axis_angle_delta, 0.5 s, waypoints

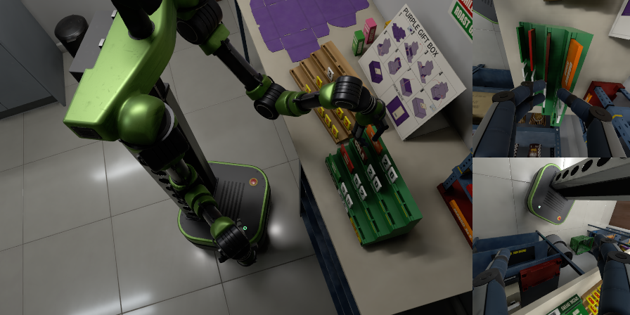R 279 -346 925, -17 47 -87, -52 71 48, 126, tips 0 -75 146, 12 74 147, -12 74 147. L 648 0 1103, 14 -24 -96, 89 45 2, 17, tips 0 18 145, 12 -17 147, -12 -16 146. Base. Camera 497 -622 2210, -22 41 -89, 97 19 -15

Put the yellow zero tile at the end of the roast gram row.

right position: 0.0 0.0 0.0; rotation: -0.95 -0.30 0.02 0.1; middle: 0.0 0.0 0.0
left position: -11.4 16.9 -5.4; rotation: 0.18 -0.34 0.93 4.8; gripper: 1.7; index: 0.0 0.0 0.0; middle: 0.0 0.0 0.0
base: 0.0 0.0 0.0
